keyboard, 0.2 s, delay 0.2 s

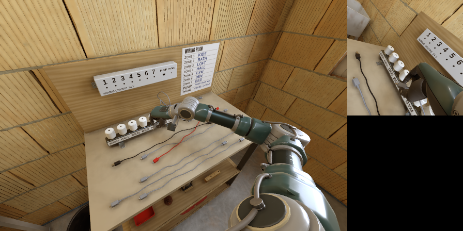R -90 465 467, -26 95 18, -87 -31 39, 2, tips 16 35 124, 16 60 125, 7 44 66, -10 42 58, -21 41 52. Base. Head -33 41. Camera 599, 0 65 76, 100 0 0

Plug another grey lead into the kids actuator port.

> a1 r7 w8 i6 q5 l2 x2 thumb 1 -1 1
